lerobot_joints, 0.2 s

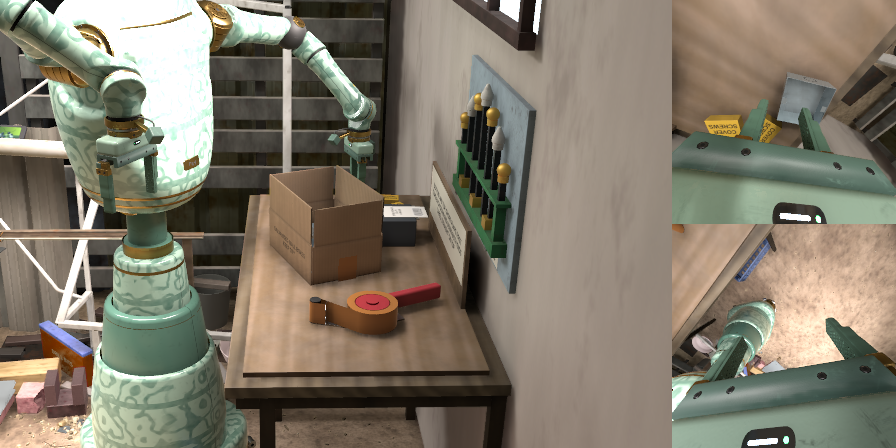R joints -3 126 -14 135 121 -60 52, 288 -384 1139, 2 0 -100, 1 -100 0, 110. L joints 56 80 -96 82 104 -56 65, 318 557 889, 0 0 -100, -73 69 -1, 44. Torso joints 463. Base. Camera 1272 -1526 1693, -41 83 -38, 89 45 2
{"right_j1.pos": -3.0, "right_j2.pos": 126.2, "right_j3.pos": -14.0, "right_j4.pos": 134.5, "right_j5.pos": 121.5, "right_j6.pos": -59.8, "right_j7.pos": 52.1, "right_grip.pos": 100, "left_j1.pos": 56.2, "left_j2.pos": 79.6, "left_j3.pos": -96.0, "left_j4.pos": 82.4, "left_j5.pos": 103.7, "left_j6.pos": -55.5, "left_j7.pos": 64.8, "left_grip.pos": 40, "t1.pos": 462.5, "forward.pos": 0.0, "left.pos": 0.0, "turn_left.pos": 0.0}

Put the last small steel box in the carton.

{"right_j1.pos": -2.9, "right_j2.pos": 126.2, "right_j3.pos": -14.1, "right_j4.pos": 134.6, "right_j5.pos": 121.4, "right_j6.pos": -59.8, "right_j7.pos": 52.2, "right_grip.pos": 100, "left_j1.pos": 53.1, "left_j2.pos": 75.7, "left_j3.pos": -96.5, "left_j4.pos": 77.3, "left_j5.pos": 103.9, "left_j6.pos": -51.2, "left_j7.pos": 62.5, "left_grip.pos": 40, "t1.pos": 462.5, "forward.pos": 0.0, "left.pos": 0.2, "turn_left.pos": 0.0}
